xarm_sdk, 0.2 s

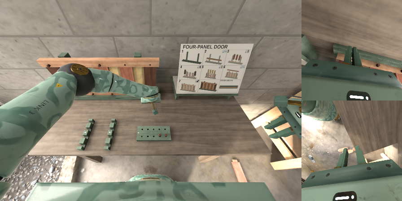R 285 -438 248, 0 0 -100, 98 -19 0, 24. L 569 -3 56, 46 -1 -89, -5 100 -4, 4. Base. Head 0 51. Camera 142 0 606, 62 0 -78, 0 -100 0
right.set_servo_cartesian([285.2, -437.9, 247.9, 179.9, -0.3, 79.2])
right.set_gripper_position(185)
left.set_servo_cartesian([569.0, -2.8, 56.3, -177.3, 27.3, -175.9])
left.set_gripper_position(31)
base.move(0.0, 0.0, 0.0)
head.move(-0.1, 51.5)

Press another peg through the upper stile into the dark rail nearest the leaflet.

right.set_servo_cartesian([285.9, -437.9, 247.7, 179.9, -0.2, 79.2])
left.set_servo_cartesian([544.5, -6.4, 58.7, -175.1, 17.9, -171.7])
left.set_gripper_position(116)
head.move(-0.2, 51.3)
